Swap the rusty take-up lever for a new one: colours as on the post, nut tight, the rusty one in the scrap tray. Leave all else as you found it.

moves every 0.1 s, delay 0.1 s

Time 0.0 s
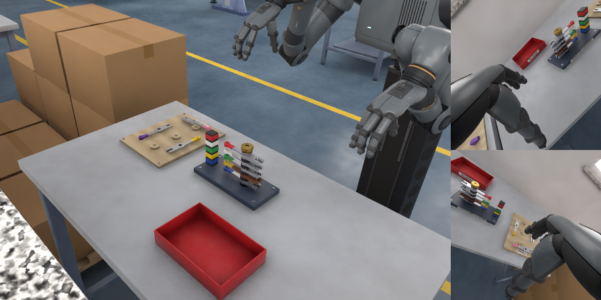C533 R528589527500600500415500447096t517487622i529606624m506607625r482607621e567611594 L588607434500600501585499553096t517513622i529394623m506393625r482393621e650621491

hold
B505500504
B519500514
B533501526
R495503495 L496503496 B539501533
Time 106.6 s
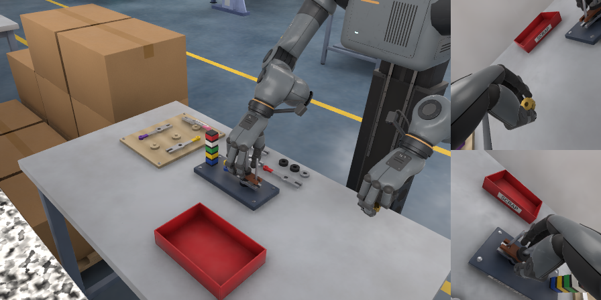C533 R517636446500600500429500429036t517520624i526573625m506572624r487540566e547607551 L584635411500600500583500556021t517473623i525435625m506436624r486458556e677533413

R500502500
R500502500t500505500i500495500m500495500
Rt500504500i500495500m500495500
Rt500504500i500495500m500495500
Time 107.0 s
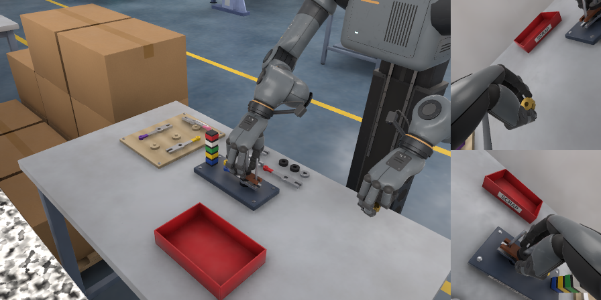C533 R516637446500600500429500429024t517526624i525567625m506566624r487540566e547607551 L584635411500600500583500556021t517473623i525435625m506436624r486458556e677533413

Rt500504500i500499500m500495500
Rt500500499i500498500m500499500
Rt501506498i500495498m500497498r500500499
Rt501512497i499492498m500495498r500500497
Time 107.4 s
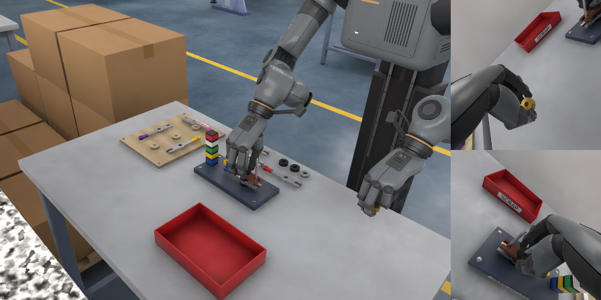C533 R516637446500600500429500429022t517527623i525566625m506565625r487540566e547607551 L584635411500600500583500556021t517473623i525435625m506436624r486458556e677533413

Rm500495498
Rm500495498r500500497
R501499500t501511497r500500497 Lt501484496
R500494500i499492498r500500497
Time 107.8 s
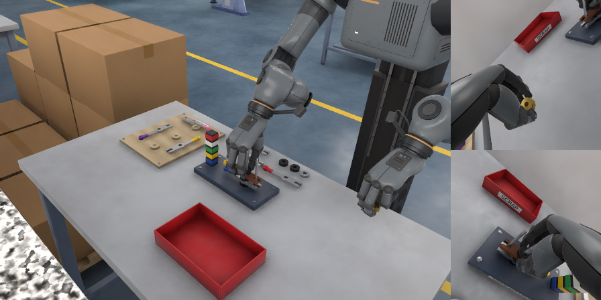C533 R516637446500600500429500429020t517529623i525566625m506564624r487540563e547607551 L584635411500600500583500556021t517473623i525435625m506436624r486458556e677533413

R500487500r500500497e495496499
R500478500e493494498
R500473500m500495498r500501497
R500469500
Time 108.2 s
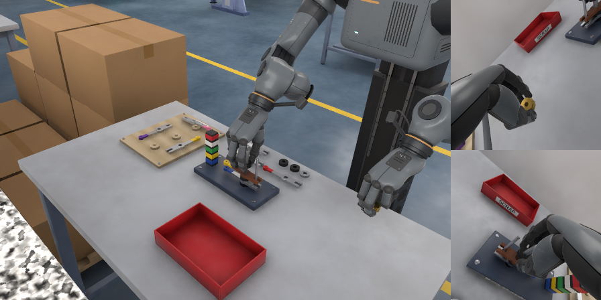C533 R516630446500600500429500429019t516529623i525566625m506564624r487541560e546606550 L584635411500600500583500556021t517473623i525435625m506436624r486458556e677533413

R501467500
R500467501r500501499
R501468502
R507475512
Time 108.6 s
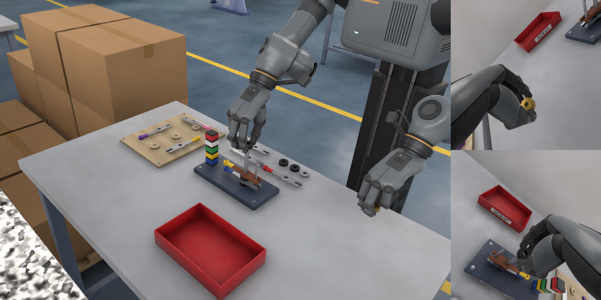C533 R517614446500600500429500429019t516529623i525565625m506564624r487542557e543602546 L584635411500600500583500556021t517473623i525435625m506436624r486458556e677533413

R515483523
R521497534t502512497r500501499
R526508541t502514496i499491497m500494497e510517535
R528515543t502515496
